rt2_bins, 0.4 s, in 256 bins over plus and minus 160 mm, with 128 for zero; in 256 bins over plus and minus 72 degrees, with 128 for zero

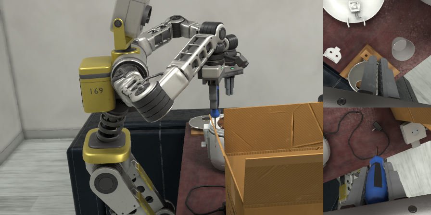R 298 -329 363, 0 0 -100, -33 -94 0, 24. L 447 219 214, 0 -1 -100, -92 -39 0, 5. Base. Camera 97 -1621 817, 3 94 -33, 100 -6 -7

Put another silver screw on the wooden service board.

0 128 128 128 128 128 128 255 120 175 76 128 128 98 242 128 128 128
